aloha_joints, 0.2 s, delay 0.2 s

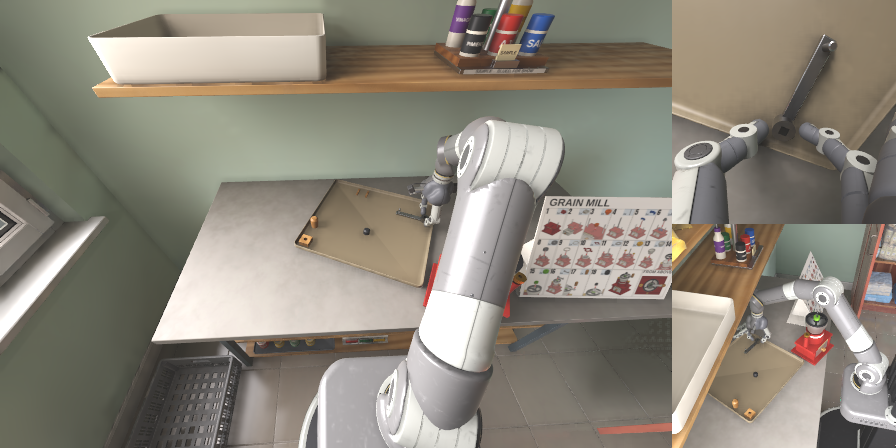R joints 21 35 1 87 -18 65 -36, 642 -209 861, 4 0 -100, 100 -3 4, 35, tips 0 -30 176, 30 122 159, 0 28 178, -30 124 158. Torso joints 636. Base. Camera 19 153 1504, 68 -3 -73, -4 -100 0
[0.369, 0.614, 0.024, 1.521, -0.308, 1.138, -0.631, 0.23, 0.000, -0.030, 0.176, 0.030, 0.122, 0.159, 0.000, 0.028, 0.178, -0.030, 0.124, 0.158, 0.636, 0.000, 0.000, 0.000]

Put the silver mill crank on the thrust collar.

[0.369, 0.614, 0.024, 1.522, -0.308, 1.137, -0.631, 0.15, 0.000, -0.024, 0.176, 0.030, 0.126, 0.156, 0.000, 0.021, 0.178, -0.030, 0.125, 0.157, 0.636, 0.000, 0.000, 0.000]
